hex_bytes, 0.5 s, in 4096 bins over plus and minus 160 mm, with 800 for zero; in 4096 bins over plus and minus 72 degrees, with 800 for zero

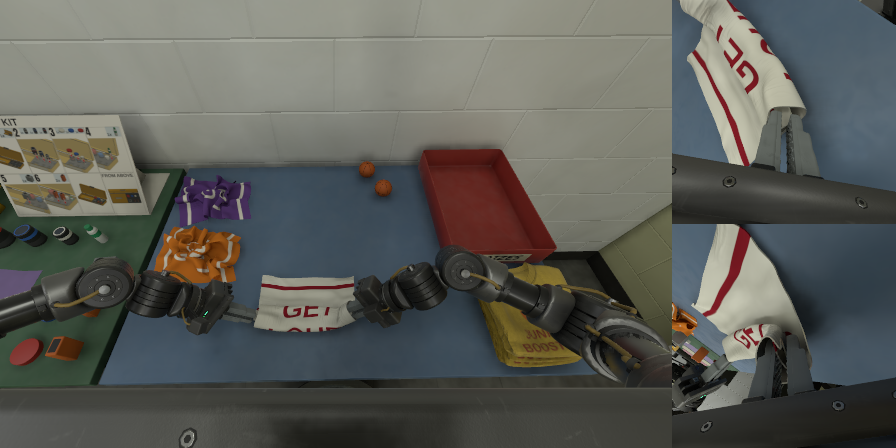R 29 665 213, -68 73 -2, 64 59 -49, 8. L -211 665 205, 68 73 2, -61 59 -52, 7. Base. Head 0 54. Camera 1509, 0 81 58, 100 0 0

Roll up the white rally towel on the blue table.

7FE8075CE8098085ACEB97F77FF5B57FC7FCA5AEBB800800800800800
